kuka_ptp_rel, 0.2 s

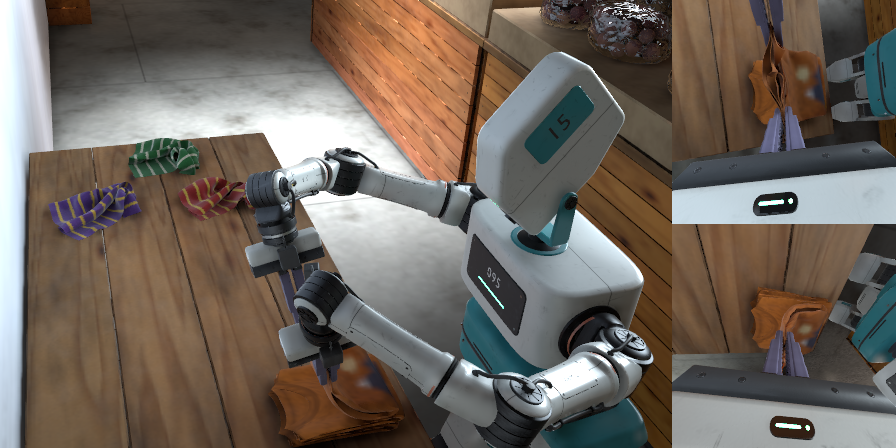R joints 104 23 -81 69 -61 99 -35, 489 -54 958, -19 34 -92, -98 -1 20, 7. L joints 106 27 -85 71 -58 98 -36, 488 80 958, -19 -34 -92, -98 -1 20, 6. Torso joints 203. Base. Camera 818 990 1864, -29 -80 -53, -95 31 6

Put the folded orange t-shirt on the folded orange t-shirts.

R: PTP_REL {A1 -1.12, A2 -1.25, A3 -0.52, A4 -2.94, A5 -0.35, A6 0.40, A7 -1.88}
R: GRIP(6.6)
L: PTP_REL {A1 -1.18, A2 -1.24, A3 -0.52, A4 -2.69, A5 -0.37, A6 0.27, A7 -1.64}
L: GRIP(6.2)
